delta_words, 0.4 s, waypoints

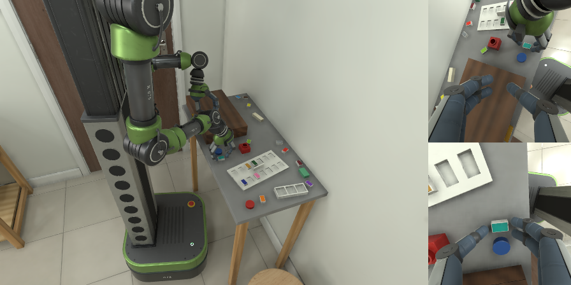R 51 875 845, -4 100 -1, -96 -4 -28, 38, tips 0 -28 146, 12 27 146, -12 27 146. L 1 728 987, 48 87 -14, -76 34 -55, 23, tips 0 21 145, 12 -19 147, -12 -19 147. Base. Camera 1700, 1 68 73, 100 -2 0

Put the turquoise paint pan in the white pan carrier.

R left 1 down 8 tipaway 0 close 11t500507499i500494500m500494500 L right 0 open 1t500499500i500500500m500500500 B500500500
